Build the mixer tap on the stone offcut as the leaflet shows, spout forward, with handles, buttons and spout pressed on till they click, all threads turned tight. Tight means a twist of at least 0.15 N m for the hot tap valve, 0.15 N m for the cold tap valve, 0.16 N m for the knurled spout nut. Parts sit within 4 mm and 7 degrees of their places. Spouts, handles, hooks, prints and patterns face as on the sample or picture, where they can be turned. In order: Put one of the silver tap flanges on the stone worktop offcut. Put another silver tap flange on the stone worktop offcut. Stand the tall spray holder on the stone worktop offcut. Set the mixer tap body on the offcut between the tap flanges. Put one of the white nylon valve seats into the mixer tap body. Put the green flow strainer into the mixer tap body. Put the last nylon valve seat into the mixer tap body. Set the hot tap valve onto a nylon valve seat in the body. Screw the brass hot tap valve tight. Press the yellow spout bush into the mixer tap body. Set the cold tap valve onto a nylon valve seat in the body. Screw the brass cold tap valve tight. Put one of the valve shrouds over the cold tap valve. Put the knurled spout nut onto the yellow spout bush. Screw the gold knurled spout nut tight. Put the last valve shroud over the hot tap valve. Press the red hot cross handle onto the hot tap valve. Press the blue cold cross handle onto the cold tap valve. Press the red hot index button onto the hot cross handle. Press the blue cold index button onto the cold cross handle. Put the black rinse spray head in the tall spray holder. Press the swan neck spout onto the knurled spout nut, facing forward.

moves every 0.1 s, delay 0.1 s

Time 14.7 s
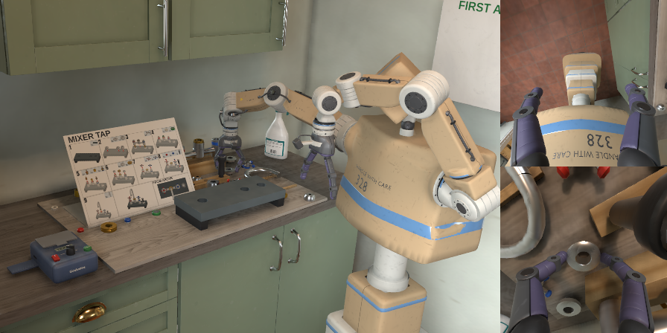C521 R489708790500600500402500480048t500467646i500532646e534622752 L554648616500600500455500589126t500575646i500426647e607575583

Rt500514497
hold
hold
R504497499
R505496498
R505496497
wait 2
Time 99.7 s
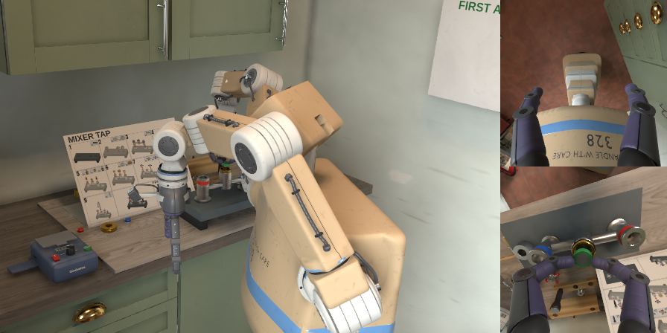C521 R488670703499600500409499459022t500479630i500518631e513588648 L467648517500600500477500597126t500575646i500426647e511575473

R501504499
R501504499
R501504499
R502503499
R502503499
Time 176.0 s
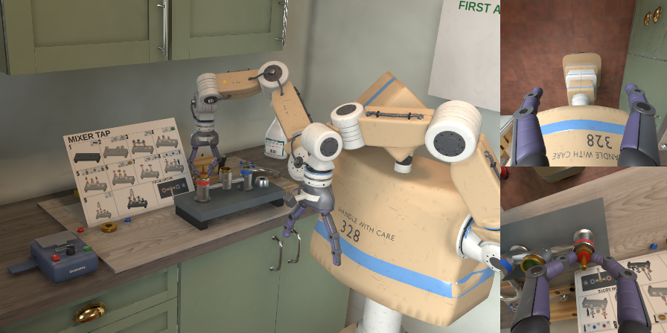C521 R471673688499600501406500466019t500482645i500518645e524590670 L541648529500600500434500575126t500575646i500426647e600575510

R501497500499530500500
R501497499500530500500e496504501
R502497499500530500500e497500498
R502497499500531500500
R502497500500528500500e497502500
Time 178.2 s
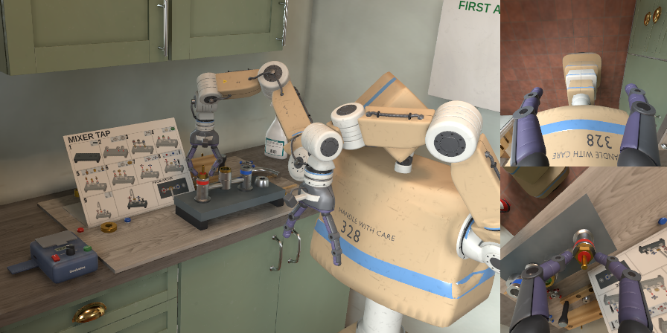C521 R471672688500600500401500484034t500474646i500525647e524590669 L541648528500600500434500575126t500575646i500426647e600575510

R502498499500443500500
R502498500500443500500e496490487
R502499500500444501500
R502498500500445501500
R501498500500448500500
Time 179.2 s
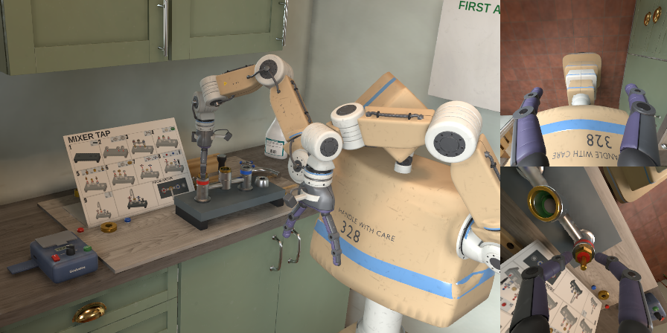C521 R471672688499600500504500400034t500475646i500525647e522583660 L541648529500600500434500575126t500575646i500426647e600575510

Rt500514496i500479493
Rt500505500i500495500
Rt500502499i500497499
Rt500515494i500478491
Rt500527486i500461477
Rt500532482i500456470
Rt500531483i500457471
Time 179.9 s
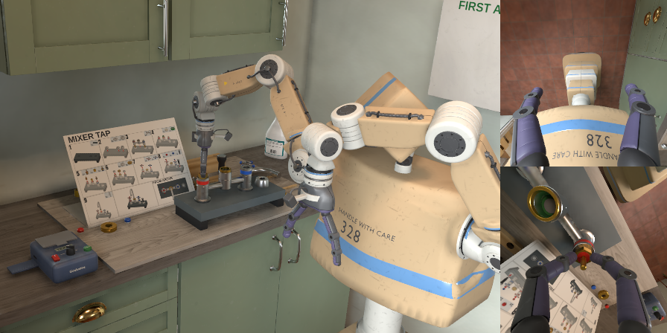C521 R471672688499600500504500400019t500482645i500517645e522583661 L541648528500600500434500575126t500575646i500426647e600575510

Rt500531483i500456471
Rt500524487i500463476
Rt500525486i500462475
hold
R502502501500503500500t500526485i500460473
R502502501500514500500
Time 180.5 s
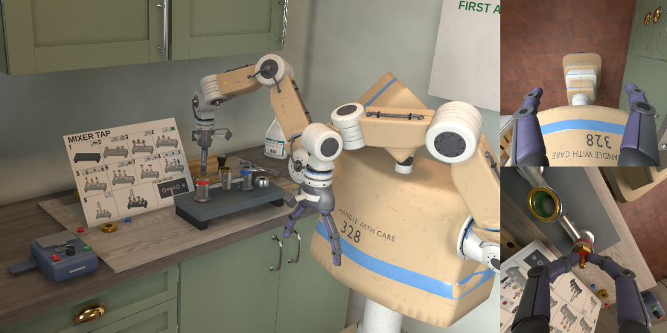C521 R471671688499600500504500400010t500487643i500514644e522582660 L541648528500600500434500575126t500575646i500426647e600575510

R502502501500525499500
R502501501500531499500
R502501501500533500500
R502501501500533500500
R502501501500533500500
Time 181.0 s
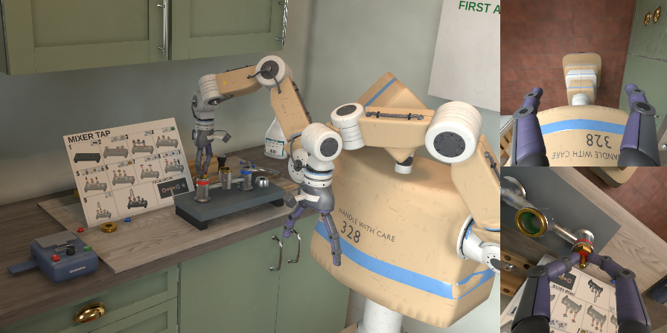C521 R471672688500600500462500407010t500487643i500514644e523584663 L541648528500600500434500575126t500575646i500426647e600575510

R503501501500533500500
R503501501500533500500
R503501501500533500500
R503501501500533500500e498506505
R503501501500533500500
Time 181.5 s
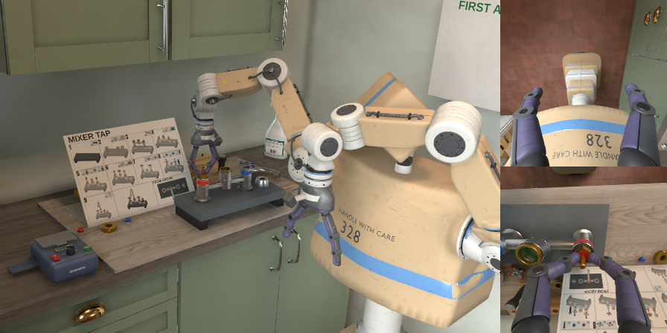C521 R470672688499600500416500445010t500487643i500514644e524587667 L541648528500600500434500575126t500575646i500426647e600575510

R503501501500533500500
R503501501499533500500
R503501501499533500500
R503501501500532499500
R504501501500532499500
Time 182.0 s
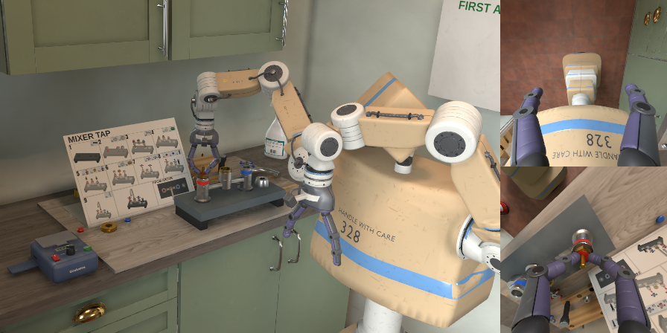C521 R470672688499600500400499502010t500487643i500514644e524590669 L541648529500600500434500575126t500575646i500426647e600575510

R504501500500533500500
R503501500500532500500e498502502
R503501500499532500500
R503501500499531500500e497503501
R503501500500520499500
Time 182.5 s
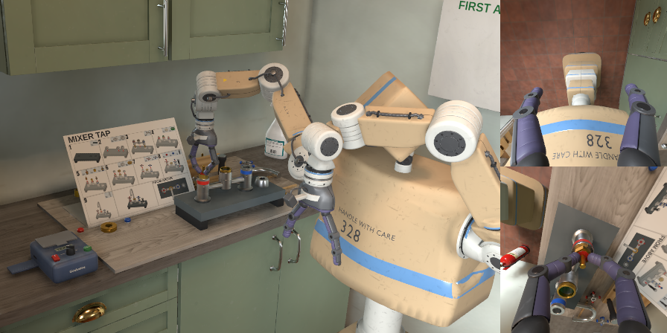C521 R470672688499600500418499558010t500487643i500514644e524592671 L541648529500600500434500575126t500575646i500426647e600575510

R504501499500507499500
hold
hold
R502498500500500500500
hold
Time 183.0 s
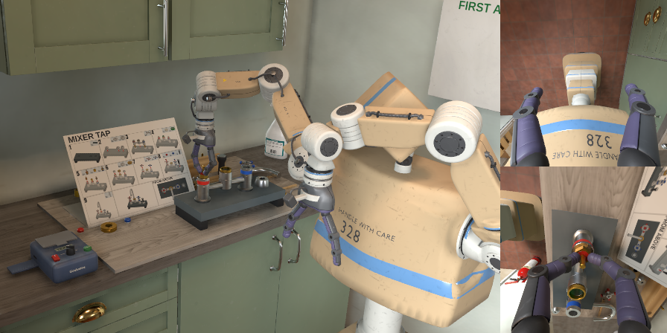C521 R470672688499600500429499571010t500487643i500514644e524592671 L541648528500600500434500575126t500575646i500426647e600575510

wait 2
Rt500526485i500461473
Rt500520489i500468480
Rt500505498i500488495
Rt500491502i500508501
Rt500487503i500513502
Rt500485504i500515503
Rt500488503i500509502
Rt500498500i500503500
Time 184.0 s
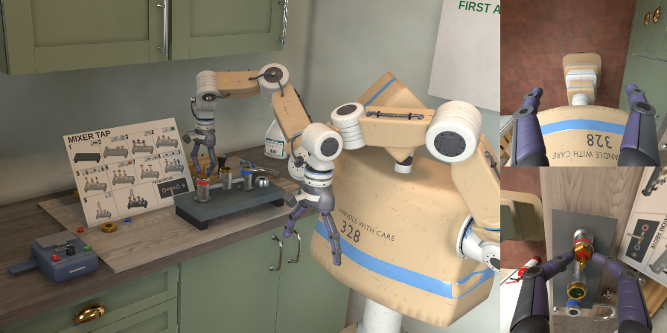C521 R471671688500600500429499571031t500475646i500523646e524592671 L541648528500600500434500575126t500575646i500426647e600575510

R501499499500499500500t500502499
R502500499500482500500i500499500
R503501500500459500500
R503500500500447500500
R502499500500444500500
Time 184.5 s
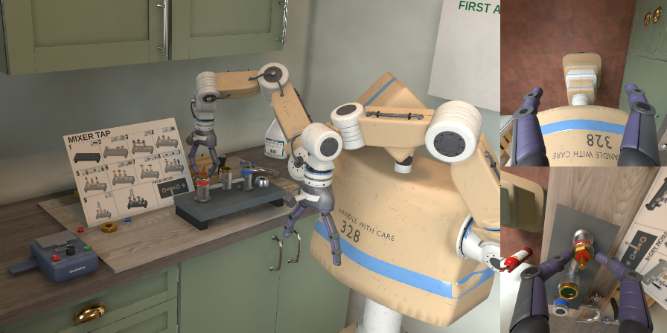C521 R471672688500600500412500548036t500473646i500526647e524591670 L541648529500600500434500575126t500575646i500426647e600575510

R502498500500445500500
R502499500500444500500
R502499499500444500500e497490488
R502498500500443501500
R502498500500444501500
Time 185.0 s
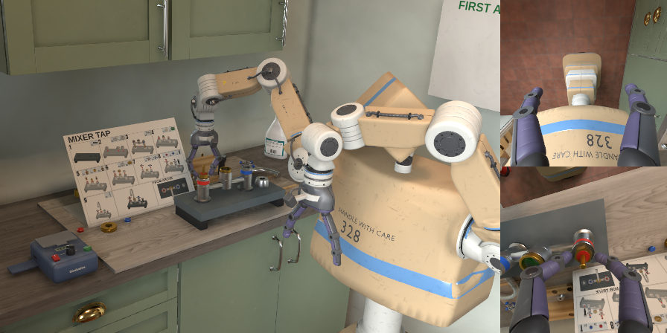C521 R471672688500600500415500448035t500473646i500525647e523586665 L541648529500600500434500575126t500575646i500426647e600575510

R502498500500446500500
R502498500500463500500
R501499499500486500500
hold
Rt500503500i500496500
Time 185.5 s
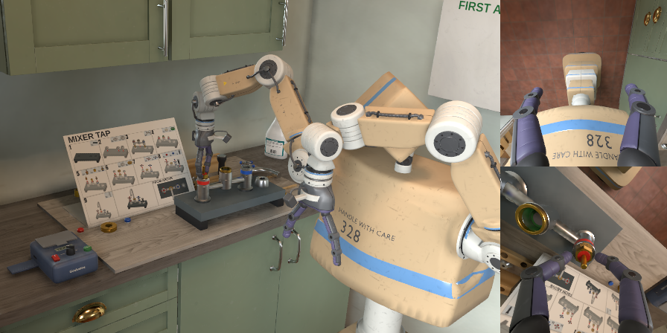C521 R471672688500600500473500404035t500473646i500525647e522583661 L541648528500600500434500575126t500575646i500426647e600575510

R502498500500500501500t500512500i500489500
Rt500502500i500497499
Rt500512496i500482493
Rt500523489i500466482
Rt500533482i500455470
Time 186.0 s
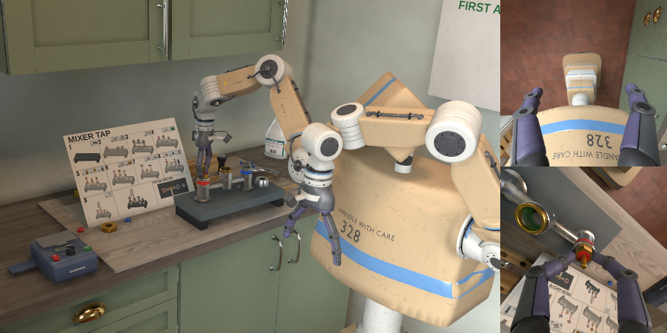C521 R471672688499600500474500404022t500480646i500519646e522583661 L541648529500600500434500575126t500575646i500426647e600575510

Rt500531483i500456472
Rt500531483
Ri500457472
Ri500458473
Rt500523488i500464477
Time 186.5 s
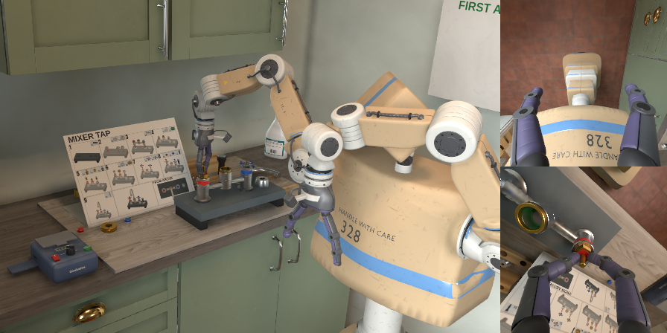C521 R471672688499600500474500404010t500487643i500513644e523583661 L541648528500600500434500575126t500575646i500426647e600575510

R502501501500501499500t500523487i500463476
R502501501500511499500t500524487i500462475
R503501500500523500500t500525486i500461474
R503501500500529500500
R503501500500531500500i500460473
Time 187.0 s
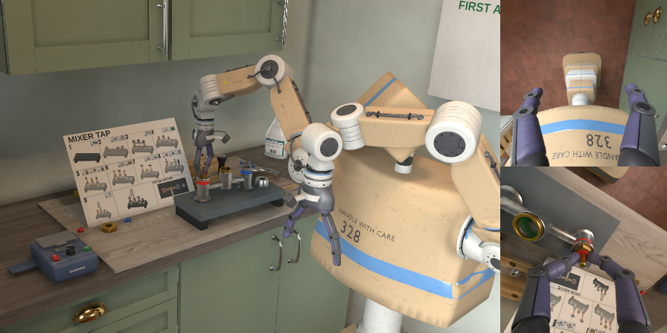C521 R470672688499600500453500412010t500487643i500514644e523583662 L541648528500600500434500575126t500575646i500426647e600575510

R503501500500532500500
R503501500500532500500
R502498500500492500500
hold
hold
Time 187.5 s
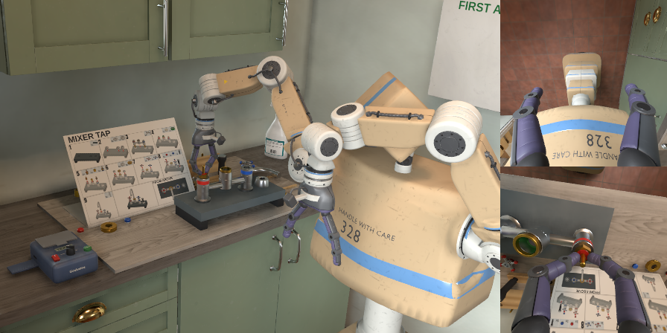C521 R470671688499600500434499424010t500487643i500513645e523585664 L541648529500600500434500575126t500575646i500426647e600575510

hold
hold
R502499500500505500500
R502499500500510500500
R502499500500508500500
hold
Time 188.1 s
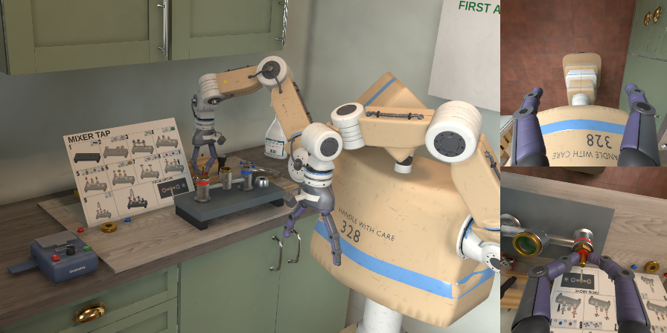C521 R470671688499600500430499429010t500487643i500513645e523585664 L541648529500600500434500575126t500575646i500426647e600575510

hold
Ri500461473
Rt500517491i500471482
Rt500501499i500493496
Rt500489503i500510502
Rt500487503i500513502
Rt500485504i500515503
Rt500488502i500507501
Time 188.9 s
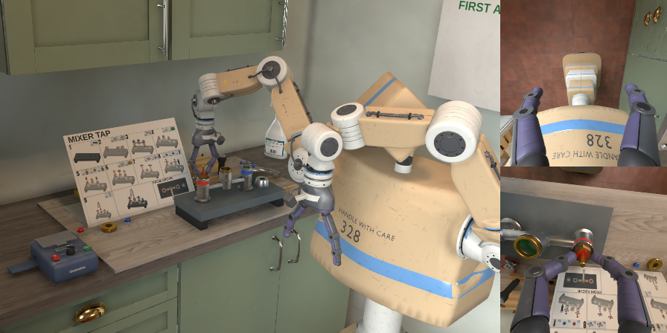C521 R471671688499600500428500431028t500477645i500522646e523585664 L541648528500600500434500575126t500575646i500426647e600575510

Rt500498500i500502500
R501497499t500502500
R502493499
R502487499t500498500i500503500
R501477500501499500500
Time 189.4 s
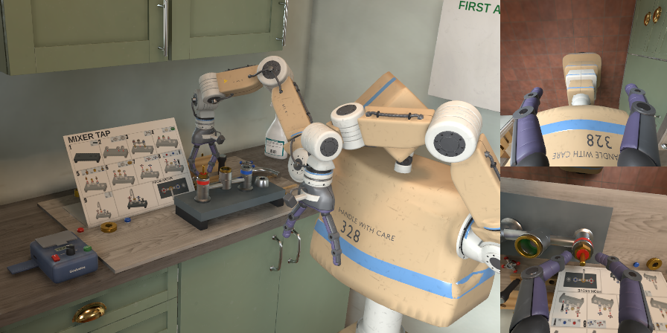C521 R471670688499600500428499431036t500473646i500526646e524585664 L541648528500600500434500575126t500575646i500426647e600575510

R497471501502495499500
R485478502504485496500
R474490503507475493500
R472501503509471491500
R475506502509470490500
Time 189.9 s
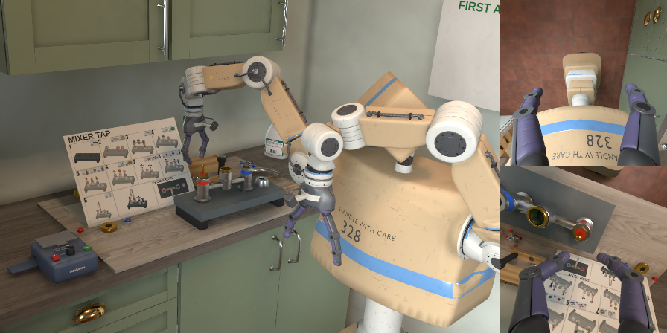C521 R462661689506599509450511414042t500470646i500529647e513582653 L541648528500600500434500575126t500575646i500426647e600575510

R479508500508470488500
R481510498507470487500
R483514496506471486500
R485517494505472486500
R489519492503475486500
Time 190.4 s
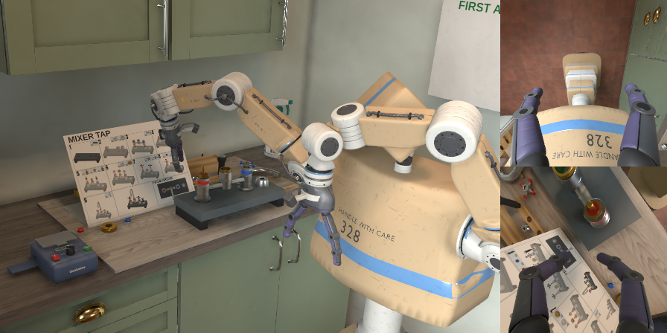C521 R451667689520594529507528404042t500470646i500529647e494592638 L541648528500600500434500575126t500575646i500426647e600575510

R492520491502478487500
R497516492502484491500
R500511494501491495500
R501504496500496498500
hold
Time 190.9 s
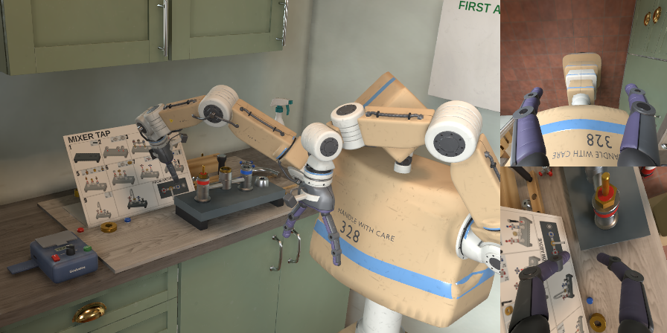C521 R447677685526588539541527413042t500470646i500529647e486600629 L541648528500600500434500575126t500575646i500426647e600575510

hold
R502499500
hold
B504500500
B510501500
B517502500
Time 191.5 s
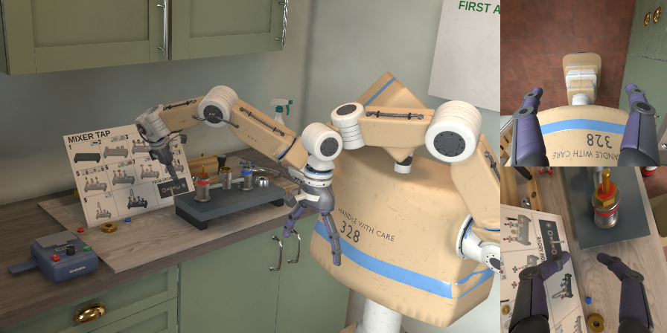C521 R447677685526588539541527413042t500470646i500529647e485601628 L540648528500600500434500575126t500575646i500426647e600575510

B523502500
B529502500
R502498500 B535503500
B540504501
B543504501
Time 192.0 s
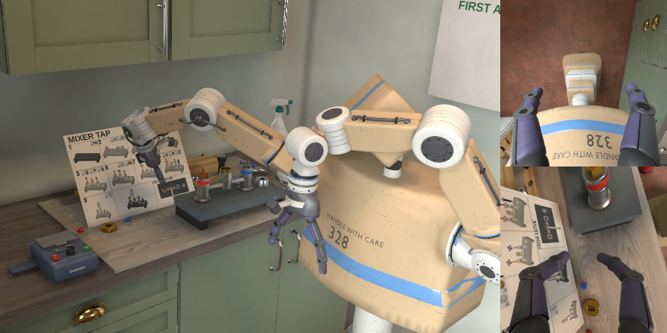C521 R437677675526588539541527413042t500470646i500529647e475601618 L531648518500600500434500575126t500575646i500426647e590575500

B544504500
B546504500
B546505500
B544504501
B541504501
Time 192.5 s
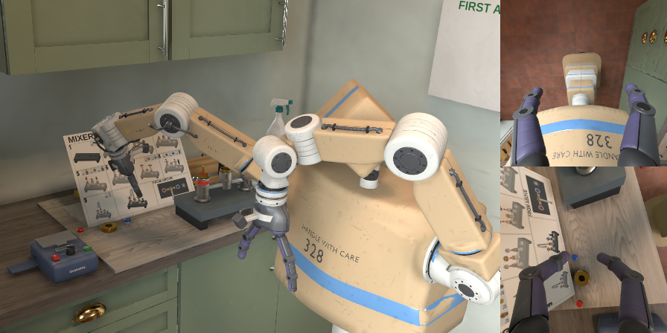C521 R420677657526588539541527413042t500470646i500529647e459601601 L514648500500600500434500575126t500575646i500426647e574575482

B538504500
B534503500
B528502500
B521502500
B514501500
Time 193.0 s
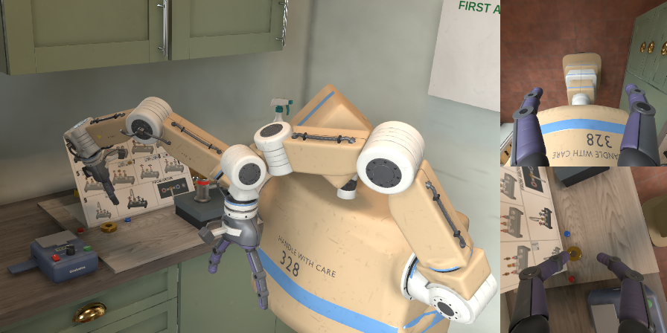C521 R407677642526588539541527413042t500470646i500529647e445600586 L501648486500600500434500575126t500575646i500426647e561575468

B508501500
B503497500
B504489500
B507479500
B511468500
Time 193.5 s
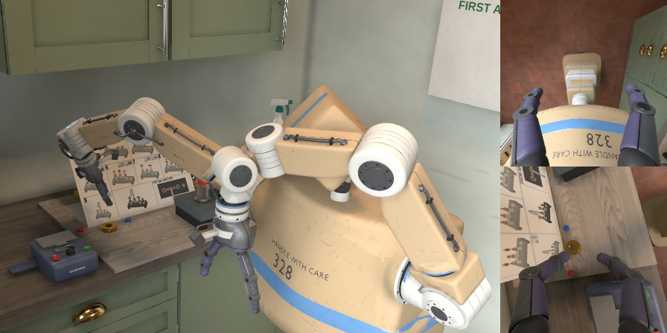C521 R403676641525588539541527413042t500470646i500529647e441600585 L497648484500600500434500575126t500575646i500426647e556575466

B515459500
B518450500
B520445500
B522441500
B523439500
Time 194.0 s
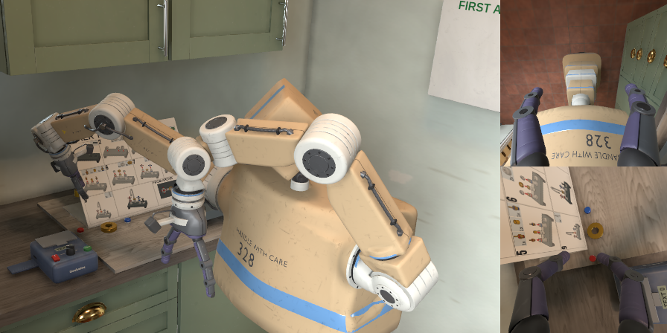C521 R380677653526588539541527413042t500470646i500529647e419601597 L474649496500600500434500575126t500575646i500426647e534575478

B522438500
B521441500
B520445500
B519449499
B516457499
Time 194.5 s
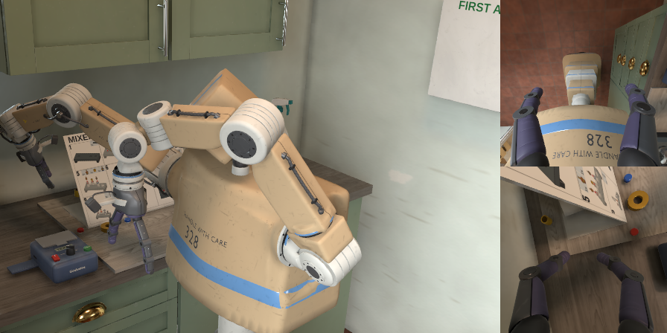C521 R350677669526588539541527413042t500470646i500529647e389600613 L444648513500600500434500575126t500575646i500426647e504575494

B513465500
B509475500
B505486500
hold
hold
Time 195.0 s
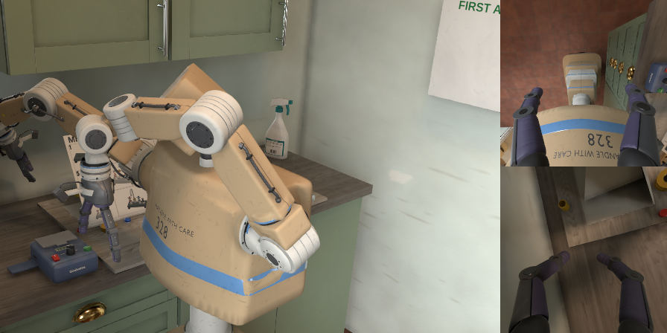C521 R334677678526588539541527413042t500470646i500529647e374599621 L428648521500600500434500575126t500575646i500426647e489575502

hold
hold
hold
hold
hold
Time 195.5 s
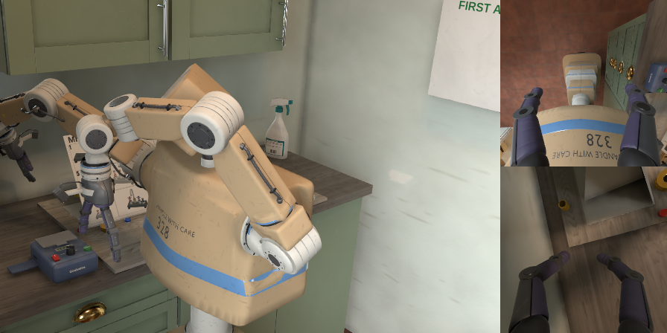C521 R335677678526588539541527413042t500470646i500529647e373601622 L428648521500600500434500575126t500575646i500426647e488575503

hold
R505500505500499500500
R507503513499497498500
R512507524499493496500
R517511534498489494500
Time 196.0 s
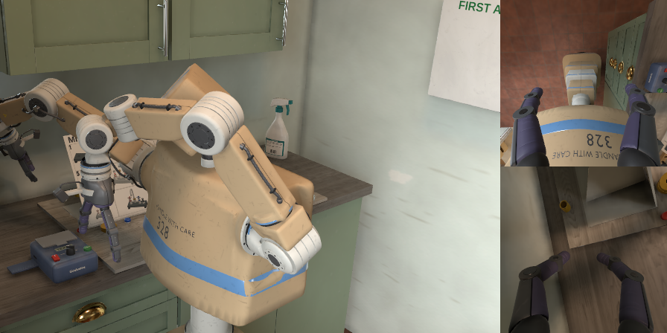C521 R336678680526588539543526414042t500470646i500529647e373601623 L428648521500600500434500575126t500575646i500426647e488575503

R521516539497485492500 L502499500
R523519540497482491500
R526522540497481489500
R526523537497481489500
R525524533497484491500
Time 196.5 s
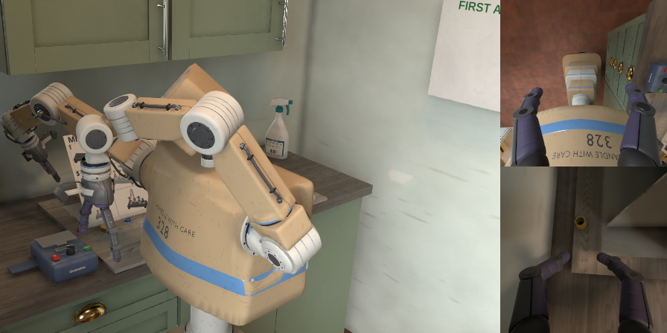C521 R346688701529586542569512429042t500470646i500529647e373607633 L428648521500600500434500575126t500575646i500426647e488575503

R523523527498488493500
R518517519499492496500
R512510511499495498500
R506504504
hold
